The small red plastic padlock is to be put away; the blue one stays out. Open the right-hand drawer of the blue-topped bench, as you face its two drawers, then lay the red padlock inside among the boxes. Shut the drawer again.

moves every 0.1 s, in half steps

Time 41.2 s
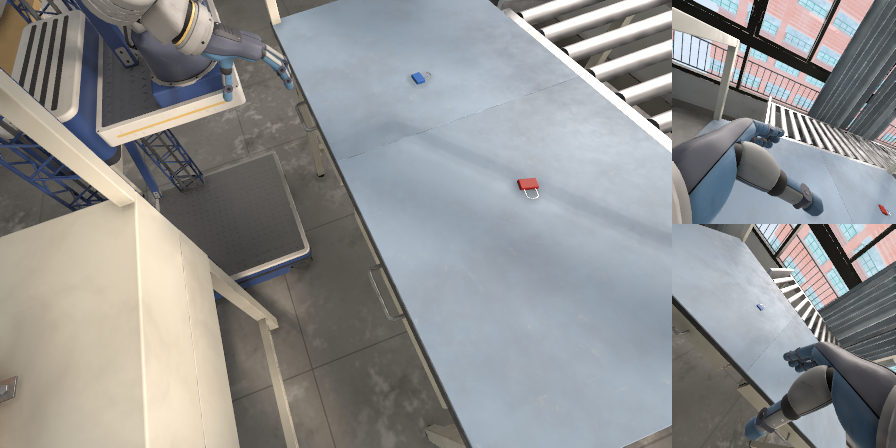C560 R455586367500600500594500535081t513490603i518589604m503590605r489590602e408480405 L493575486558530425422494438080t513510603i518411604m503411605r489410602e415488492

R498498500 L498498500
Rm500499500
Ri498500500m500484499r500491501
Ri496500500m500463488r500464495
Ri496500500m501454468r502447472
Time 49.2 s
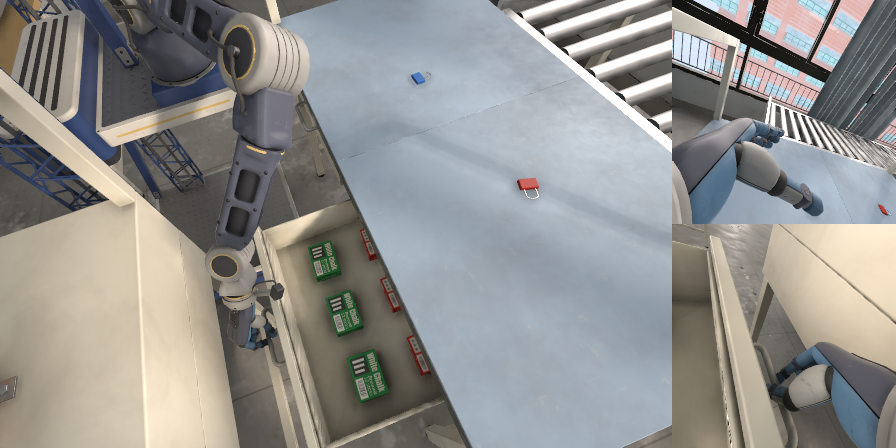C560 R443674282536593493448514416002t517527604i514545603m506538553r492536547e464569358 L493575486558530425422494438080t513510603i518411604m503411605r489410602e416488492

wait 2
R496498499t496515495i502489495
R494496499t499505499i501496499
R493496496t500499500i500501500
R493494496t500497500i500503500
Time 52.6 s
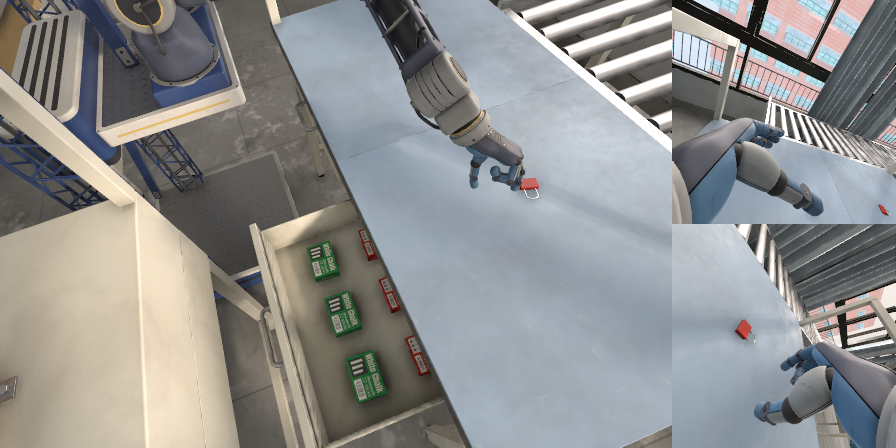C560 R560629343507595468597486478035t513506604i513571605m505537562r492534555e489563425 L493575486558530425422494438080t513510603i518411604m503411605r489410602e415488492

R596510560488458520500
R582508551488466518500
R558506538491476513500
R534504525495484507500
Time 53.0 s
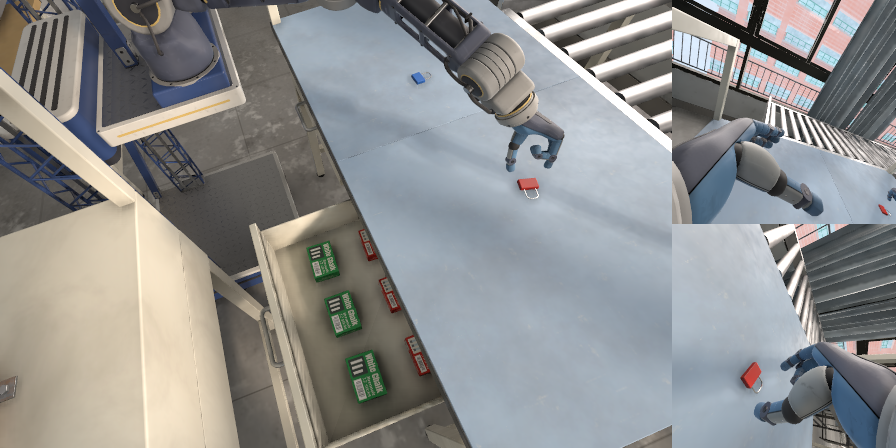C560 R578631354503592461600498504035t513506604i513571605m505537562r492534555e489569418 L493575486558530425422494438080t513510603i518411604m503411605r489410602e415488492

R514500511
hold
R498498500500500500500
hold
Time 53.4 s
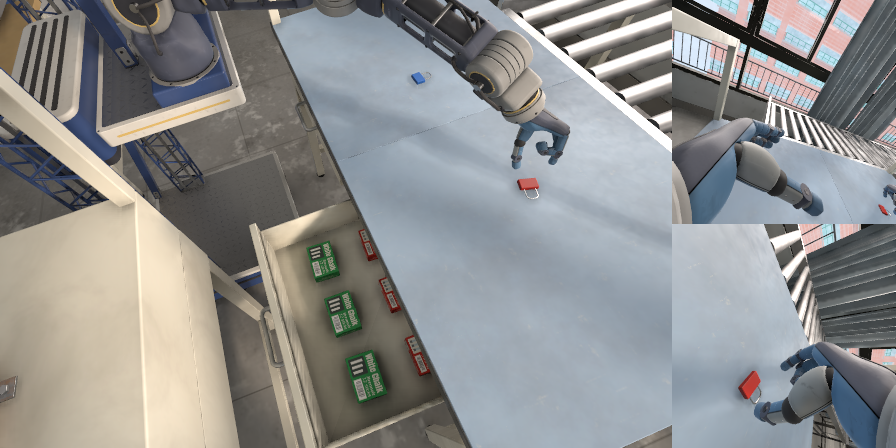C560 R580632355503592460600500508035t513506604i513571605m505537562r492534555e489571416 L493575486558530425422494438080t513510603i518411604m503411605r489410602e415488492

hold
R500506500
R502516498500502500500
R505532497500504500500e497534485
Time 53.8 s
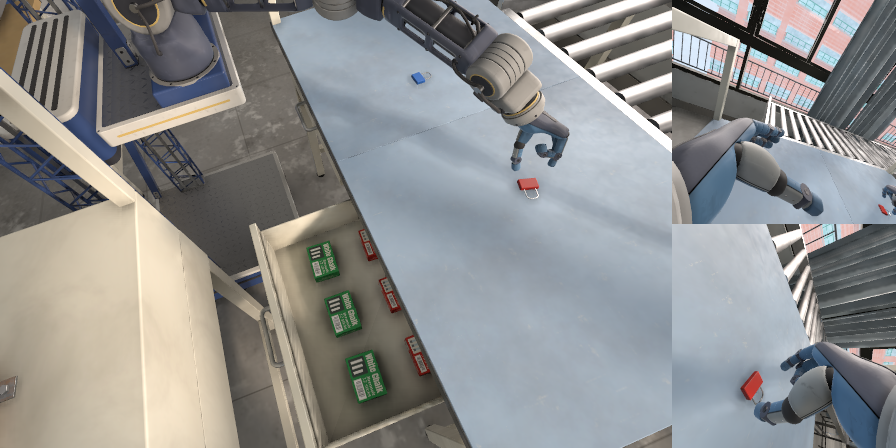C560 R580634355503592460600500507035t513506604i513571605m505537562r492534555e489572415 L493575486558530424422494438080t513510603i518411604m503411605r489410602e415488492

R505540495e493542482
R502540492e494534476
R500530488
R498522489
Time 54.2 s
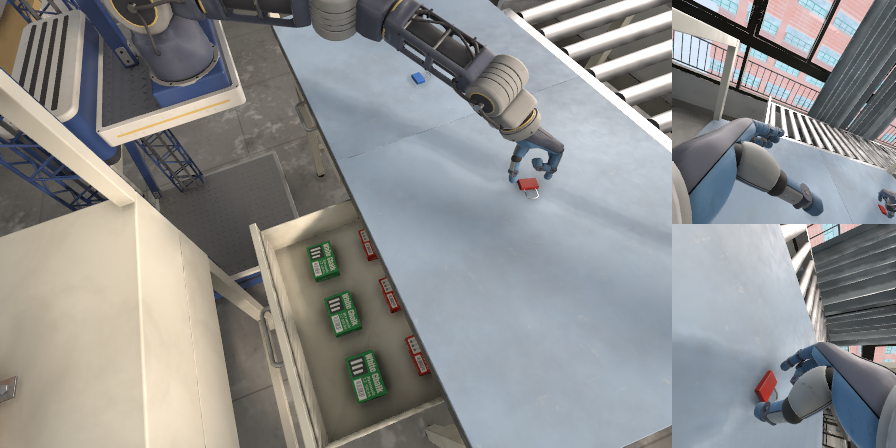C560 R581642353502592460600500506035t513506604i513571605m505537562r492534555e488579410 L493575486558530424422494438080t513510603i518411604m503411605r489410602e415488492

R497516493
R498506498
hold
R498500500t500501500
hold
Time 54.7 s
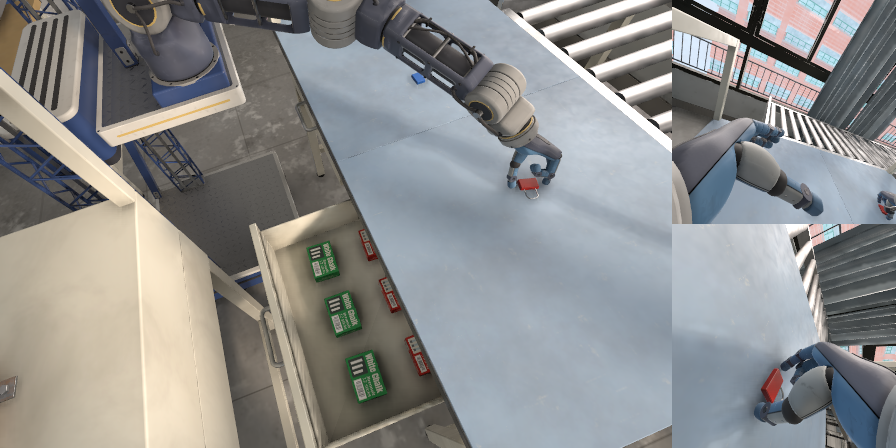C560 R581644352502592460600500506035t513506604i513571605m505537562r492534555e488581409 L493575486558530424422494438080t513510603i518411604m503411605r489410602e415488492

Ri500501500
Rt500507500i500494500
Rt500512500i500487500
Rt500512500
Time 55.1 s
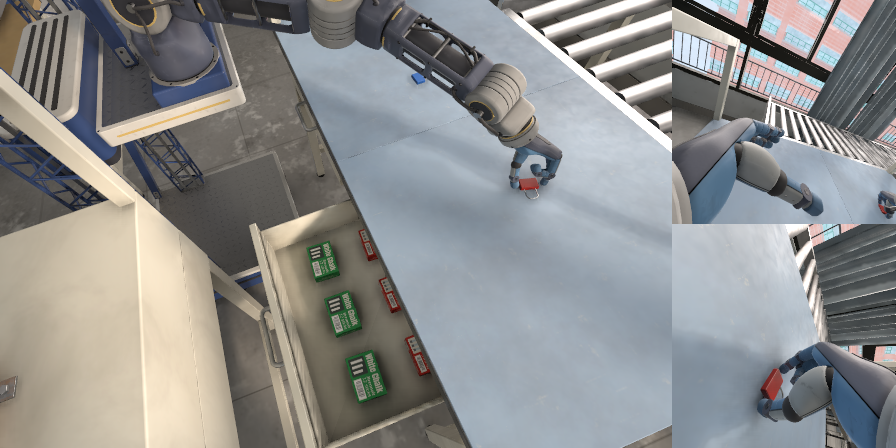C560 R582644352502592460600500506024t512513604i512564605m505537562r492534555e488581408 L493575486558530424422494438080t513510603i518411604m503411605r489410602e415488492

Rt500501500i500499500
Rt501506499i501494499m500500499r500500499
Rt502512497i502487497m500500497r500500497
Rt502517497i502483496
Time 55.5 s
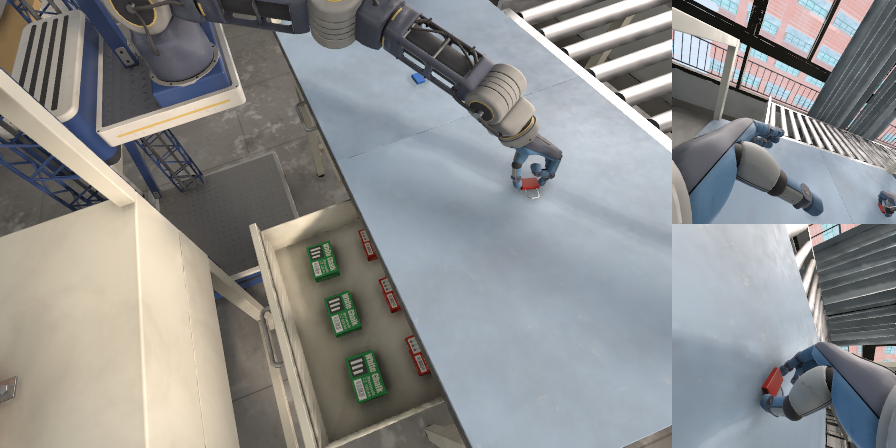C560 R582644352502592460600500506020t512517604i513561605m505537561r492534554e488581408 L493575486558530424422494438080t513510603i518411604m503411605r489410602e415488492

Rt501515497m500500497r500500498
Rt501516497i502483496m500500497r500500498
Rr500500498
Rm500500497r500500498
R496498499r500500498
R496486499
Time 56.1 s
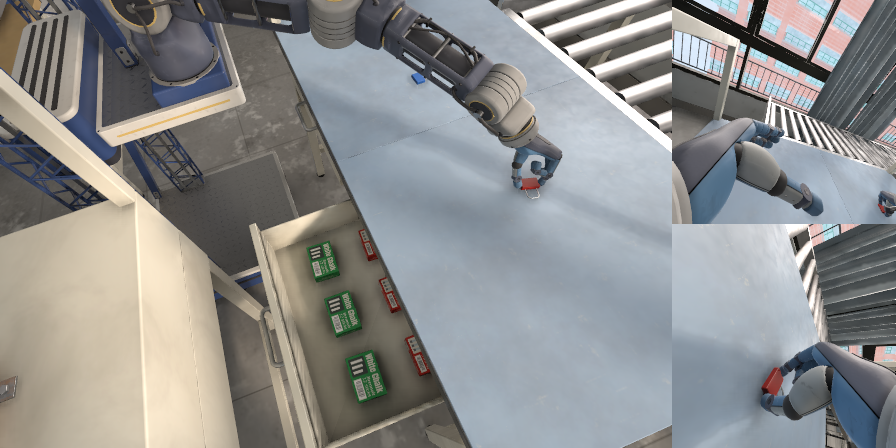C560 R582644352502592460600500506019t512517604i512561605m505537555r492534550e488581408 L493575486558530424422494438080t513510603i518411604m503411605r489410602e415488492

R493472496500502498500t501513497i502486497m500500498r500501498
R475462491505506495500t501508499i501491499
R452464485510508490500t501506499i501493499m500501498e509452547
R423470477515512487500r500501499e506442552
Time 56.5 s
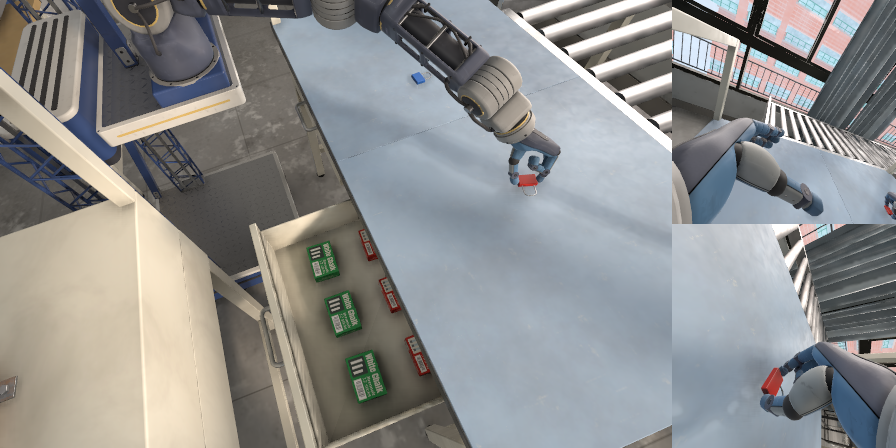C560 R577638350505593464600496502020t512517604i513561605m505537553r492535548e489573415 L493575486558530425422494438080t513510603i518411604m503411605r489410602e415488492

R402478471517516485500m500501500e502440543
R387486466519518485500t500508498i501492498e498450530
R375494459517518487500t500510498i501490498r500501500e499470516
R372496459514520489500t500512498i501489498
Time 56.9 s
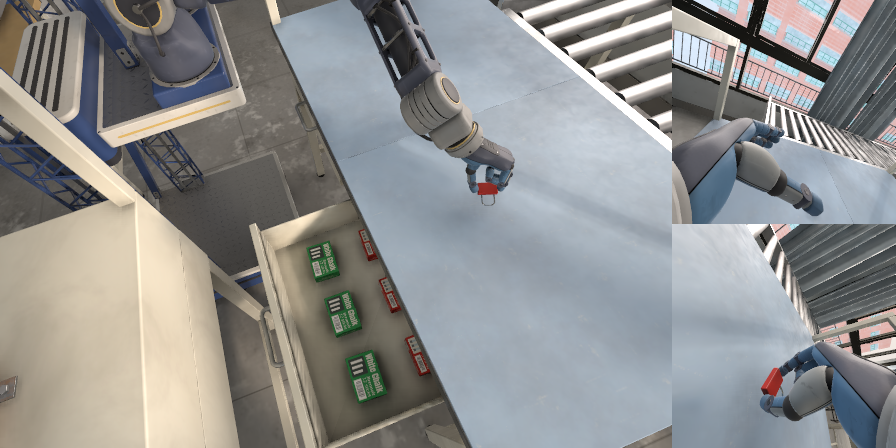C560 R554635343511596475598485489020t512516604i513560605m505538553r492536547e489563422 L493575486558530425422494438080t513510603i518411604m503411605r489410602e415488492

R372496459514522489500t501514498i501487497m500500499
R374500459514522492500t502515497i502485496
R374500459511522494500t502517496i502483495
R375498461513524496500t501515497i502485496r500500499
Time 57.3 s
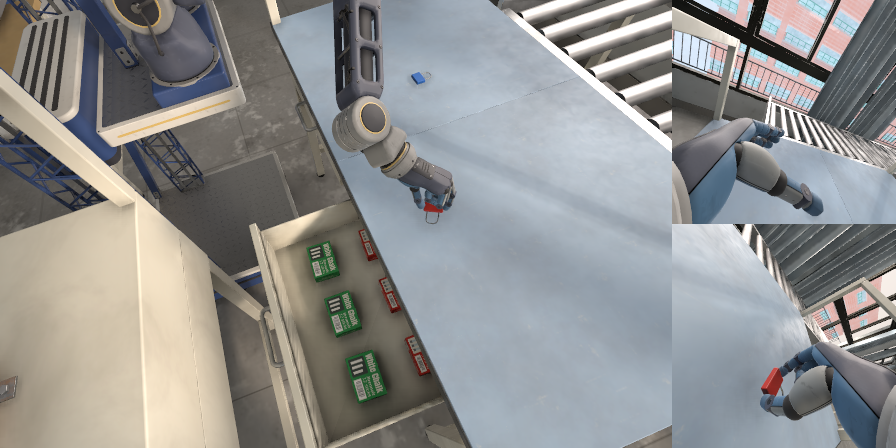C560 R530635336514597482595481474020t512517604i513560605m505538553r492536547e489558420 L493575486558530425422494438080t513510603i518411604m503411605r489410602e415488492

R374498459513524498500t500510498i501491498
R375504459516524501500t500508499i501493499e497492455
R379512460518526503500t500507499i501493499
R399536466522526504500t501507499m500500501r500500501
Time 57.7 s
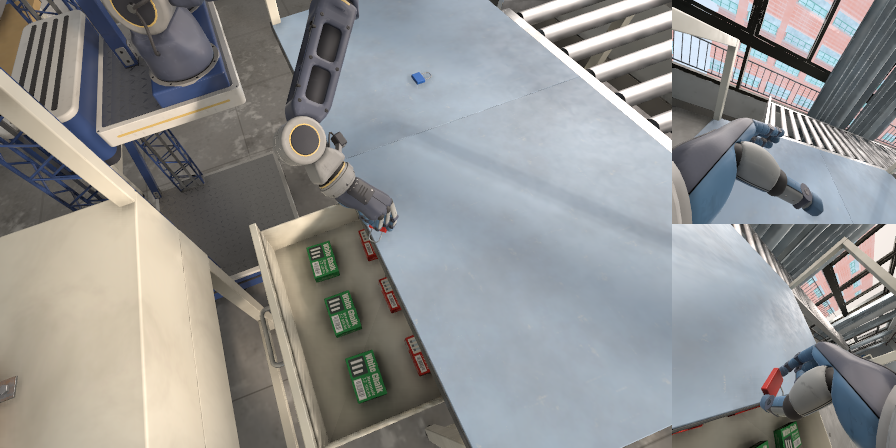C560 R501636326512599491587485452020t512516604i512561605m505538552r492536546e488556409 L493575486558530424422494438080t513510603i518411604m503411605r489410602e415488492

R422562472526526505500
R453586481526522505500
R478602489524518505500
R493606496514510503500
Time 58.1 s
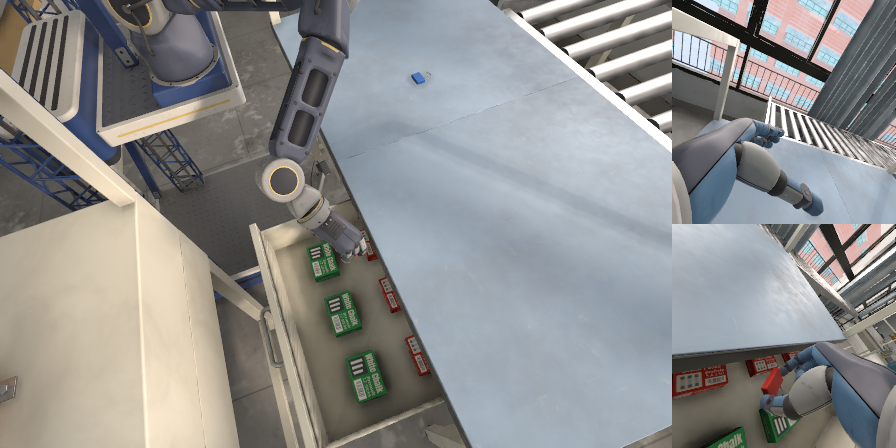C560 R490654322509599507578498437020t512516604i512561605m505538553r492536547e486564396 L493575486558530424422494438080t513510603i518411604m503411605r489410602e415488492

R496602499t500508499i501492499
R498594502t500507499
R498584500500500500500
R500564500
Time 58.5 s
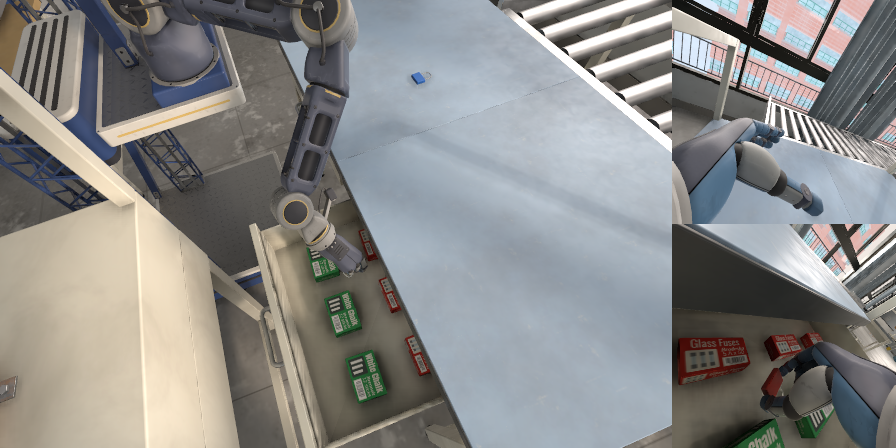C560 R489673322508599509577500436020t512516604i513561605m505538553r492536547e484579392 L493575486558530424422494438080t513510603i518411604m503411605r489410602e415488492

R500542500
R500528500
R498522500
R498512500
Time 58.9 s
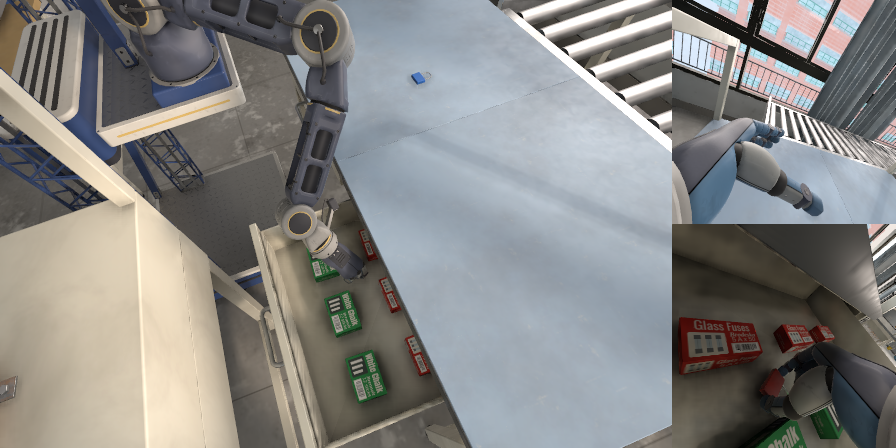C560 R490683322508599509577500436020t512516604i513561606m505538553r492536547e483585391 L493575486558530425422494438080t513510603i518411604m503411605r489410602e415488492

R498504502
hold
hold
R498498500t501506499i501494499
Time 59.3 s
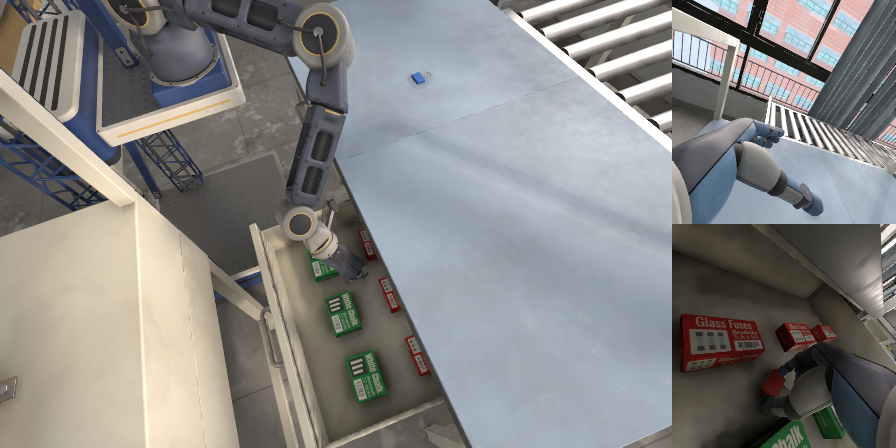C560 R489683322508599509577500436020t512516604i513560605m505538553r492536547e483586391 L493575486558530425422494438080t513510603i518411604m503411605r489410602e415488492

R498494500t500503500i500497500
R498482500t500499500i500501500
R498468500t500497500i500503500
R498442500t500495500i500505500
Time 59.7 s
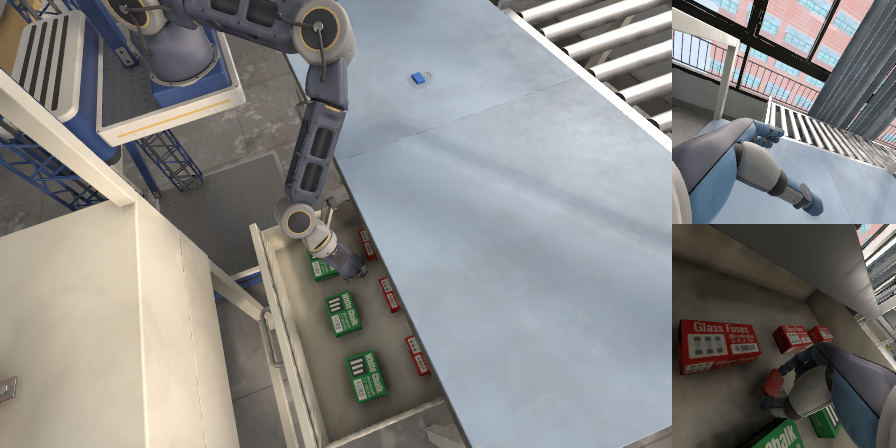C560 R489681322508599509577500436022t512515605i512562606m505538553r492536547e484583391 L493575486558530425422494438080t513510603i518411604m503411605r489410602e415488492

R494416499t500493500i500507500m500499503r500499503e511446514
R481396494t501496500m500499506r500498505
R466388487t501499500m500499506r500498506
R458396486m500500505
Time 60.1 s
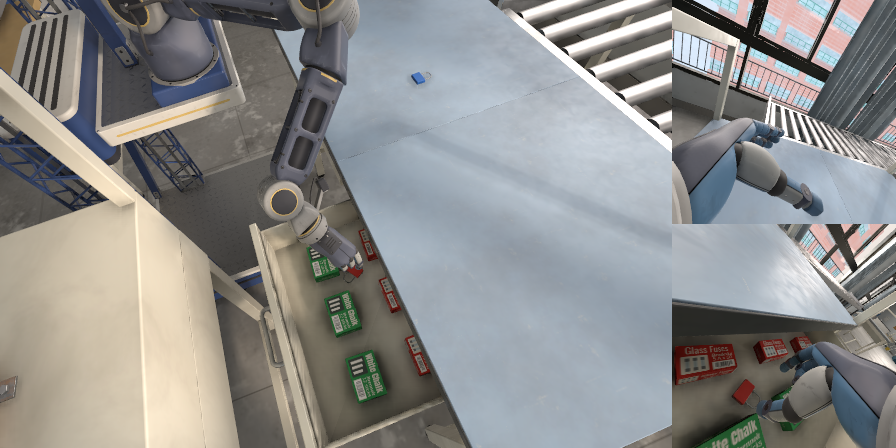C560 R486660321508599509577499436031t512509605i513569606m505537559r492534552e485569393 L493575486558530424422494438080t513510603i518411604m503411605r489410602e416488492

R458412486i500500499m500500503r500500503
R467438490m500500502
R479462494r500500501
R491484496m500500501
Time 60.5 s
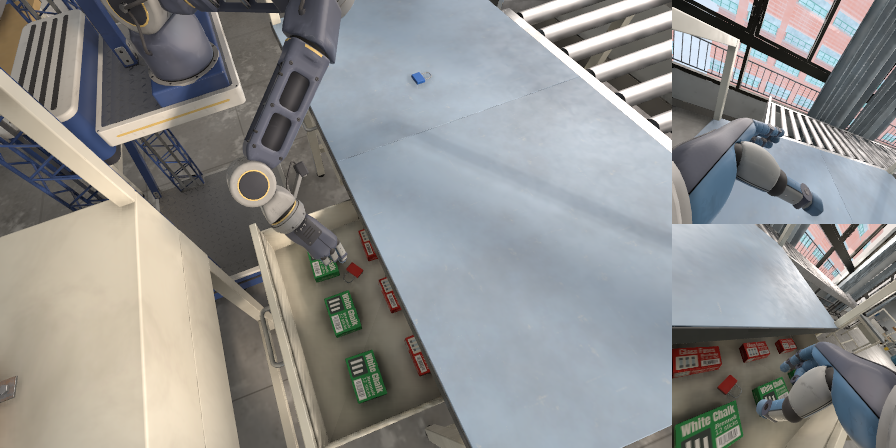C560 R479646319508599509577500436030t512510605i513569605m505536562r492534555e484559391 L493575486558530425422494438080t513510603i518411604m503411605r489410602e416488492

R496494497i500500501
hold
hold
R493498496498506500500
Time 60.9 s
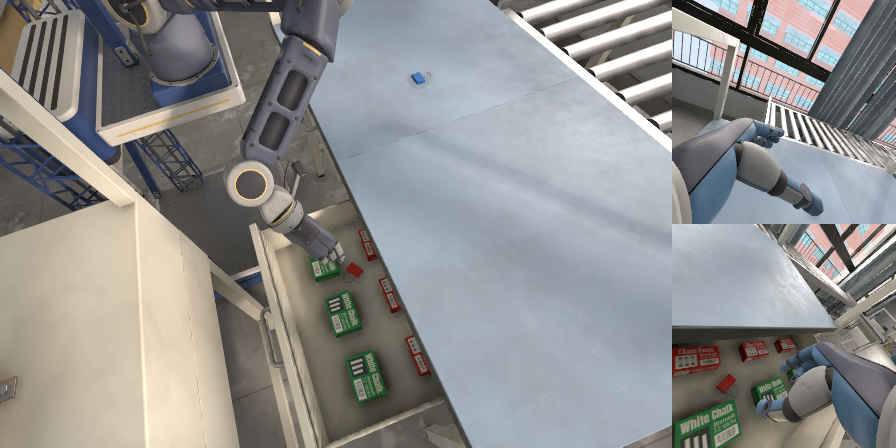C560 R479645318508599509577500436030t512510605i513569606m505536562r492534555e484559391 L493575486558530424422494438080t513510603i518411604m503411605r489410602e416488492

R484496489496512497500
R470494476495520495500
R456492465491528494500
R440490452489540494500
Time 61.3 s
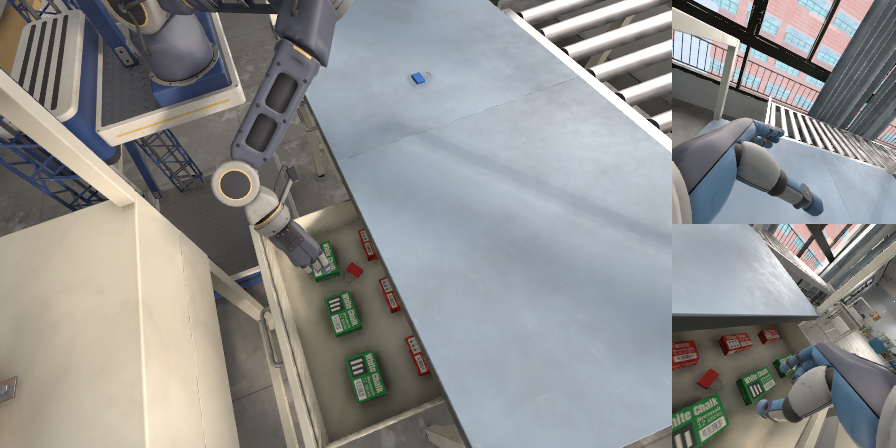C560 R472644312512599502564494424030t512510605i513569606m505536562r492534555e483559388 L493575486558530424422494438080t513510603i518411604m503411605r489410602e416488492

R428488441489550492500
R421486434490556490500
R418484431494556491500
R416486429498558491500
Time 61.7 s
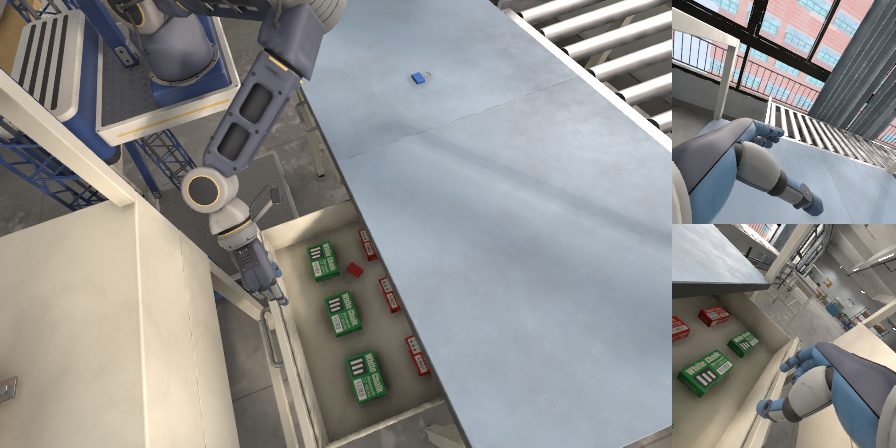C560 R455641297518598491528486405030t512510605i513569606m505536562r492534555e480558381 L493575486558530424422494438080t513510603i518411604m503411605r489410602e416488492

R418490429502558490500
R428504439507556487500
R443520450509556485500
R458542463513554484500
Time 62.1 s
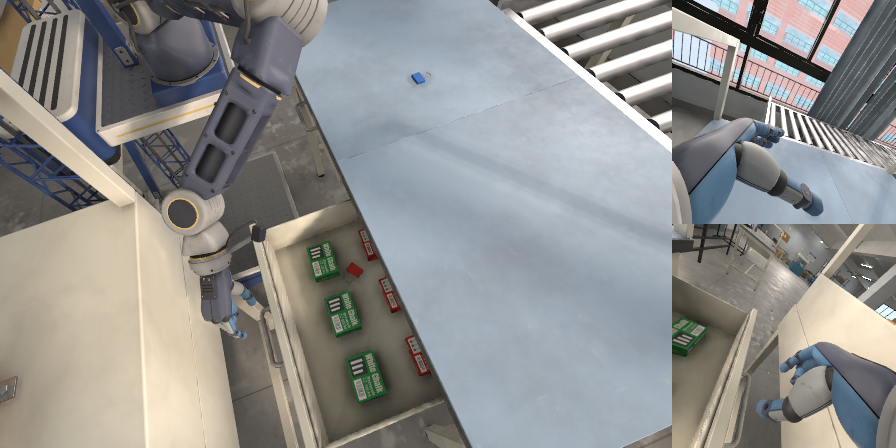C560 R442644285523597488485491402030t512510605i513569606m505536562r492534555e473555370 L493575486558530424422494438080t513510603i518411604m503411605r489410602e416488493

R472562474518552481500
R486580487520550480500
R497588495518544479500
R507590497513532484500
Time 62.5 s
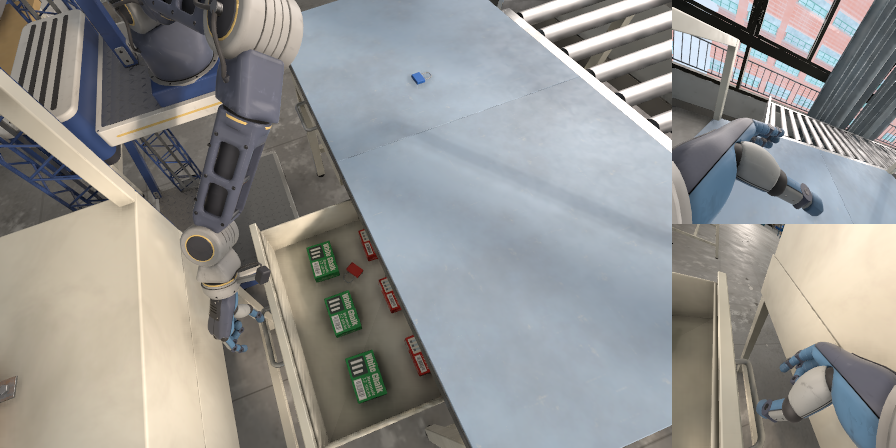C560 R440661282533594491452509413030t512510605i513569606m505536562r492534555e465557359 L493575486558530424422494438080t513510603i518411604m503411605r489410602e416488493

R513584498508518489500
R526560505505506493500e492538488
R537536511503500494500e502520500
R558514517502498490500
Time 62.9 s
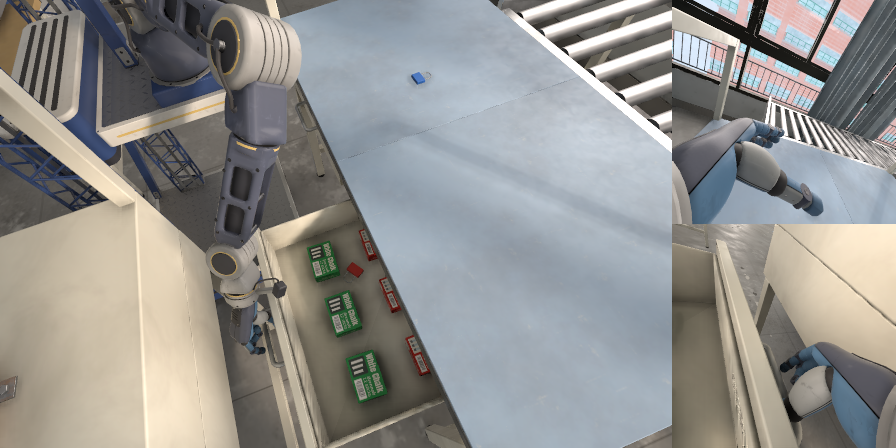C560 R446673283537592493448515416026t510514604i513569606m505536562r492534555e463565356 L493575486558530424422494438080t513510603i518411604m503411605r489410602e416488492

R580504528505498487500
R597500533505496487500t504494500
R601500534505496487500
R601498536505496485500t505493501e518484522
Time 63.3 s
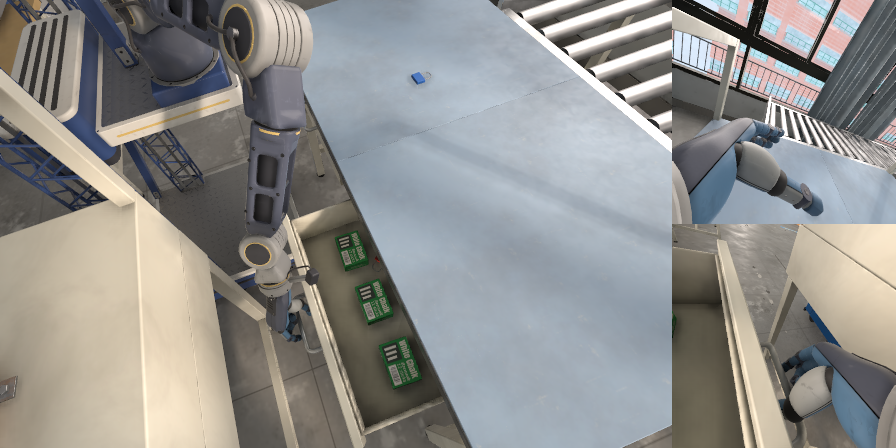C560 R463674289545589497451522415026t509514604i513569606m505536562r492534555e467563361 L494575486558530424422494438080t513510603i518411604m503411605r489410602e416488492

R599496536505496483500t506492501e513484517
R599496534505496483500t506492501
R601496536505496485500t507491500
R597496535505496485500t507491500
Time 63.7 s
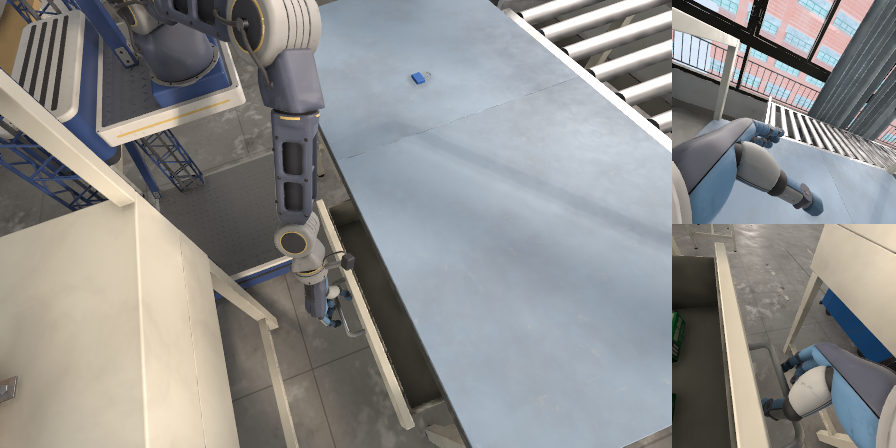C560 R486674297556583502457531415028t511513604i513569606m505536562r492534555e470561364 L494575486558530425422494438080t513510603i518411604m503411605r489410602e415488492

R592496532505496485500
R574496527504496489500t505491500
R557496521502498492500
R538496514
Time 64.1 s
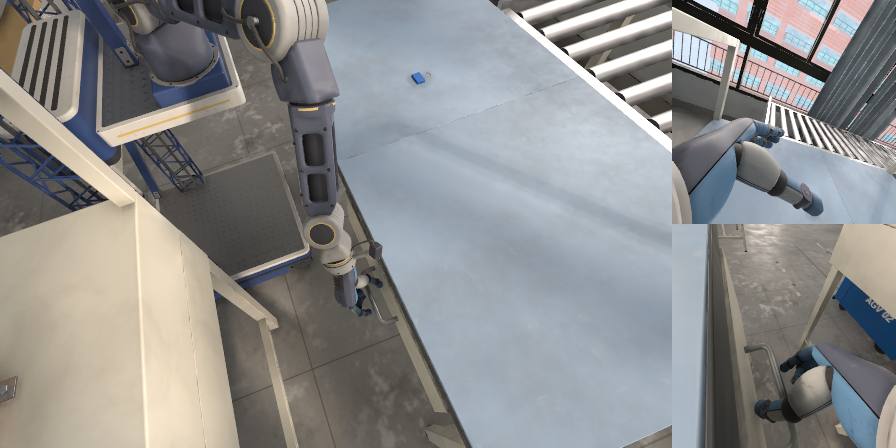C560 R500674303561579504460536415032t515508604i513569606m505536562r492534555e472561368 L493575486558530425422494438080t513510603i518411604m503411605r489410602e415488492

R522498511
R515498507500500498500t502496500
R515498507t501497500
R515498507t500498500
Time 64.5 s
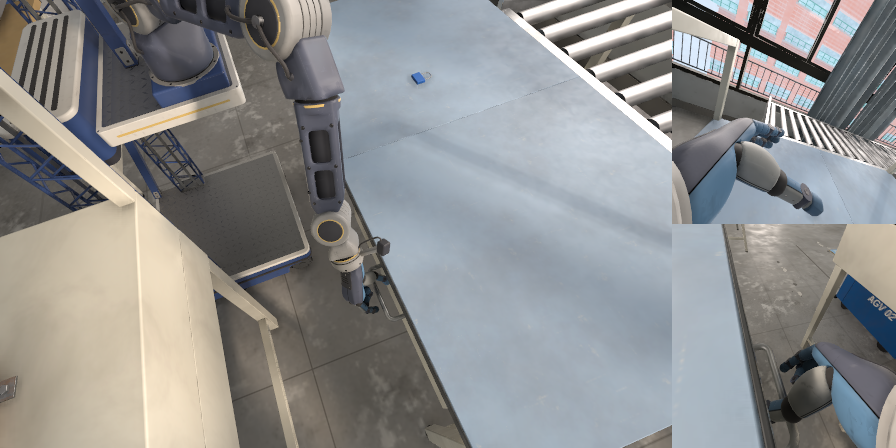C560 R503674304562578504460536416032t514508604i513569606m505536562r492534555e473562369 L493575486558530425422494438080t513510603i518411604m503411605r489410602e415488492

R515498507t500498500
hold
hold
hold
hold
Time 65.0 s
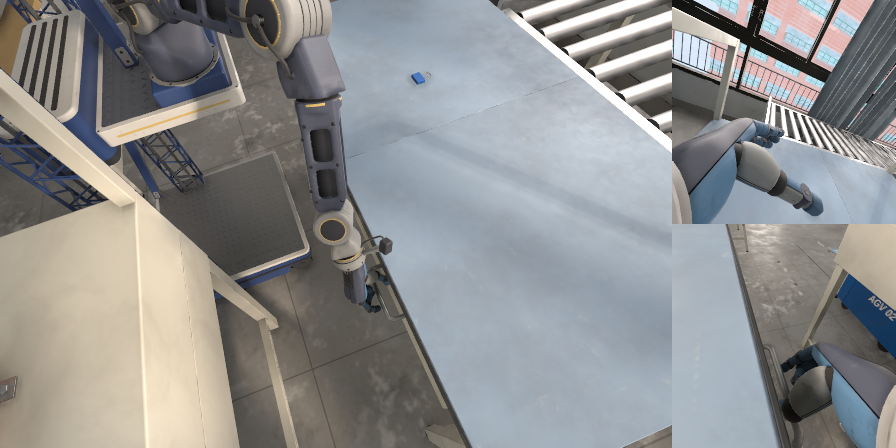C560 R504673304562578505461536416029t512512604i513569606m505536562r492534555e473561369 L493575486558530424422494438080t513510603i518411604m503411605r489410602e416488492

R496492501t503479499i500512499
R485484501t504474498i500515500
R466464508t504472495i500513499
R452444517t505477492i500506499
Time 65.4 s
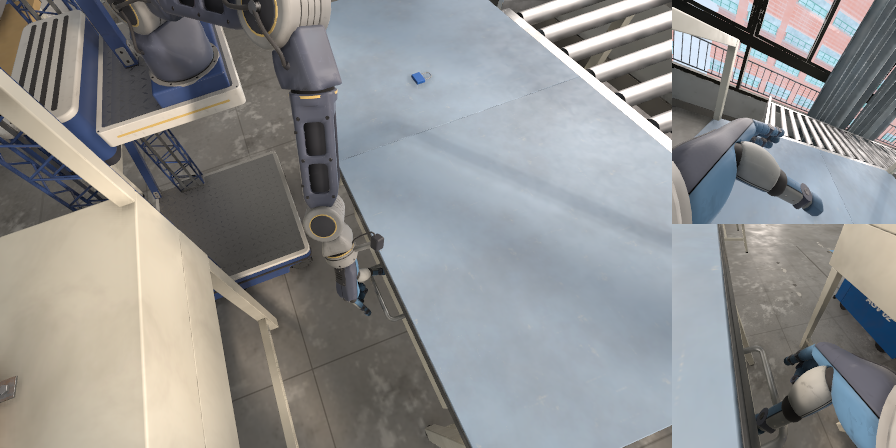C560 R499669305562578505461536415059t514489603i512584605m505537562r492534555e473558370 L493575486558530425422494438080t513510603i518411604m503411605r489410602e415488492

R435428522t504486494
R424422526t500503501
R430426527t497510505
R440436523t497511505
